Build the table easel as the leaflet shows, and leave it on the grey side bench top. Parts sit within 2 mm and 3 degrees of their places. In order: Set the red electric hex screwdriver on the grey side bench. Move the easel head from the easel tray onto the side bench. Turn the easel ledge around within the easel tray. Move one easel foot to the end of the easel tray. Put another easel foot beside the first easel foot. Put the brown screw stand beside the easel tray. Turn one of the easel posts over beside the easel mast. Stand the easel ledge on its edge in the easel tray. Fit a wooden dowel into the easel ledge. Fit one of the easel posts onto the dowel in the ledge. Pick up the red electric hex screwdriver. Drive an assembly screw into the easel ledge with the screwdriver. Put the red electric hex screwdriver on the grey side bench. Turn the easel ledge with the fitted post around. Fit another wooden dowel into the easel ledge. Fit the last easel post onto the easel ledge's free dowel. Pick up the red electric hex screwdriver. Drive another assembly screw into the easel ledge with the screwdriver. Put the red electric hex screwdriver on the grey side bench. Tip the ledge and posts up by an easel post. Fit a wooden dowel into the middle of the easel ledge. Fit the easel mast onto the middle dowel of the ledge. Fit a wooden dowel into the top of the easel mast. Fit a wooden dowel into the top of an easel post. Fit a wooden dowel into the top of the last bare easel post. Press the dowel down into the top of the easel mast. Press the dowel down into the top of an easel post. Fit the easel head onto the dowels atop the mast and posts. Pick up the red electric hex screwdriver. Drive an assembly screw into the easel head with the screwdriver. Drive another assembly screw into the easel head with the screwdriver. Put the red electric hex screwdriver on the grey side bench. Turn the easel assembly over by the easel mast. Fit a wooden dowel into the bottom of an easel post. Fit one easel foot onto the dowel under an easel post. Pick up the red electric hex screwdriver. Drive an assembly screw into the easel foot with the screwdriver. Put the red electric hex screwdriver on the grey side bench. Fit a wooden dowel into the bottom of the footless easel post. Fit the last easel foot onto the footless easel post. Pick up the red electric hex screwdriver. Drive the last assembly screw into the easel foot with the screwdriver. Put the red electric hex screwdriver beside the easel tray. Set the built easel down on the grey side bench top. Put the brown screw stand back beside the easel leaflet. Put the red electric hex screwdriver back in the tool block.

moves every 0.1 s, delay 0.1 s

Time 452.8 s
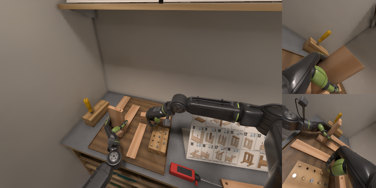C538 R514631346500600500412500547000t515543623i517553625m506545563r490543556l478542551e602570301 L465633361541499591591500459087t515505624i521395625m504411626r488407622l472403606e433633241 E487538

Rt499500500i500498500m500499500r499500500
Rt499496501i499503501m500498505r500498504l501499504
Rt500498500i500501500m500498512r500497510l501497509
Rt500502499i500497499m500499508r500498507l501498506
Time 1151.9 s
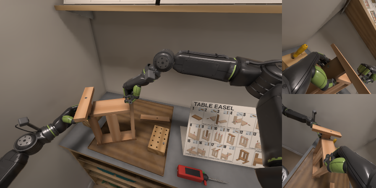C538 R489584339493599486406498534000t535565602i521542564m505540563r490538559l478537554e587540312 L439596340598500520520503402053t515486624i520418625m504418625r487418622l473423609e384608232 E487538

R504512498
R504513498
R504514498m501500502
R505516498
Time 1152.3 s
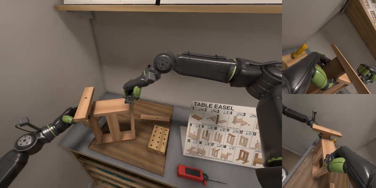C538 R489584339492599487406497534000t535565602i521542564m505540563r490538559l478537554e587541312 L439596340598500520520503402053t515486624i520418625m504418625r488418622l473423609e384608232 E487538

R505517498
R505518498
R506519498m500500503
R506520498
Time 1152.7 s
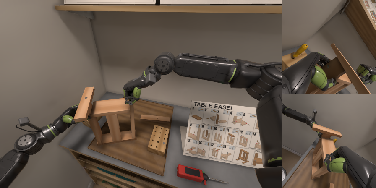C538 R489585339492599488406496534000t535565602i521542564m506540563r490538559l478537554e587541312 L439596340598500520520503402053t515486624i520418625m504418625r487418622l473423609e384608233 E487538

R506522498
R506523498
R507524498
R507525498m499500504
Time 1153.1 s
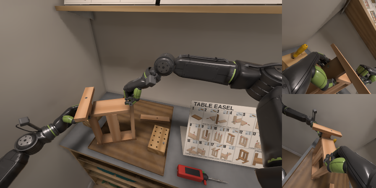C538 R489586340491599489406496534000t535565602i521542564m506540563r490538559l478537554e588542313 L439596340598500520520503402053t515486624i520418625m504418625r487418622l473423609e384608233 E487538

R507527498
R507528497
R508529497
R501500502500500500500m501500504 L501500501
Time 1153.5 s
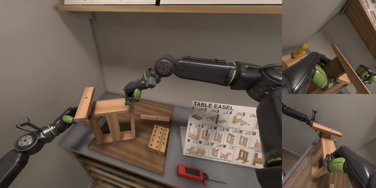C538 R489587340490599490406495534000t535565602i521542564m505540563r490538559l478537554e588543313 L439596340598500520520503402053t515486624i520418625m504418625r487418622l473423609e384608233 E487538

R501499502
R500500501
Rm500500498
hold
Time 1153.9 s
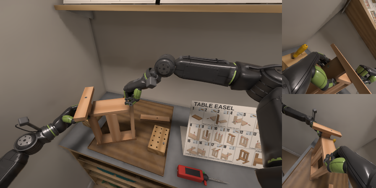C538 R489587340490599490406494534000t535565602i521542564m506540566r490538559l478537554e588543311 L439596340598500520520502402053t516486624i521418625m504418625r488418621l473423609e384608232 E487538

Rm500500498
R502500499499500500500
R501497500m500500499
R501488500m500500499
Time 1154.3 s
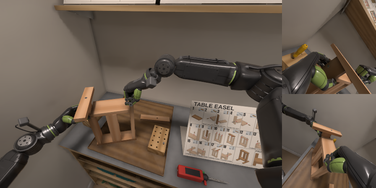C538 R489587339491599489406495534000t535565602i521542564m506540564r490538559l478537554e588543312 L439596340598500520520503402053t515486624i521418625m504418625r488418621l473423609e384608232 E487538

R503479501500502500500
R511477506500508499500e505486494
R520480512500514499500e511485490
R525488516501517499500
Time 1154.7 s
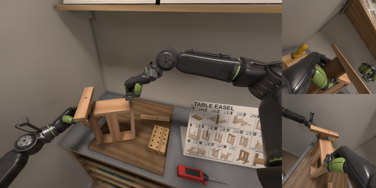C538 R492579342491599490409496542000t535565602i521542564m506540564r490538559l478537554e591538309 L439596340598500520520503402053t516486624i521418625m504418625r488418621l473423609e384608232 E487538

R526494517501518499500
R527497517500518499500
R526497518500519499500
R525500518501519498500
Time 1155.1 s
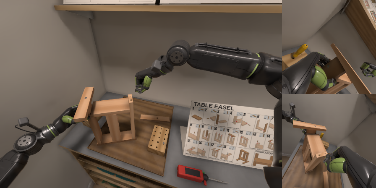C538 R503576350490599493424497565000t535565602i521542564m506540564r490538559l478537554e596536305 L439596340598500520520503402053t516486624i521418625m504418625r488418621l473423609e384608232 E487538

R524503517501518498500
R522508517500518498500e505497495
R520513517500519498500
R518520517501519498500
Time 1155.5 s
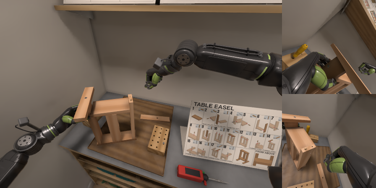C538 R513579358491599496445498584000t535565602i521542564m506540564r490538559l478537554e599535302 L439596340598500520520503402053t516486624i521418625m504418625r488418621l473423609e384608232 E487538

R516528517501518498500
R513537517501518498500
R511542517501518499500e491510510
R511544518500518499500
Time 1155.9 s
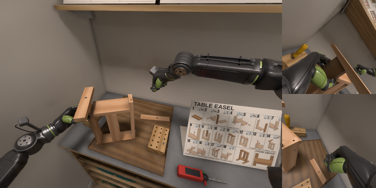C538 R519593366493600499471499596000t535565602i521542564m506540564r490538559l478537554e597539305 L439596340598500520520503402053t516486624i521418625m504418625r488418621l473423609e384608232 E487538

R510545518500518498500
R508548516501518498500
R505550515501516499500e480519515
R501552511501512499500
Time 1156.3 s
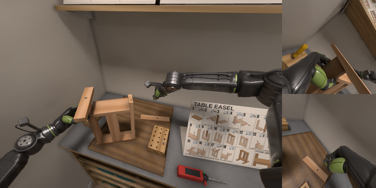C538 R523614374494600501497499600000t535565602i521542564m506540564r490538559l478537554e590547311 L439596340598500520520503402053t516486624i521418625m504418625r488418621l473423609e384608232 E487538

R496550508501509499500
R493544504501506500500 Lt503448480i501530494r499508499
R492537502501503500500
R494528501500502500500e485514506
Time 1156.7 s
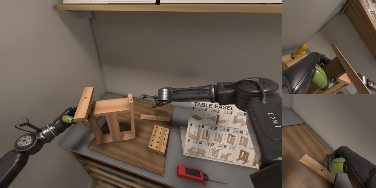C538 R521635378495600502510498600000t535565602i521542564m506540564r490538559l478537554e582558316 L439596339598500520520502402053t516486624i522418626m504418625r487418621l473423609e384608231 E487538

R496519500500502500500
R498511500
R499506499
R500502499
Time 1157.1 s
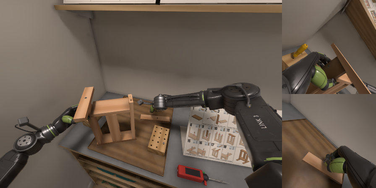C538 R519643378496600502512498599000t535565602i521542564m506540564r490538559l478537554e579561317 L439596339598500520520502402053t516486624i524418626m504418625r487418621l473423609e384608232 E487538

hold
hold
hold
Rt499498503i500497505m500499502
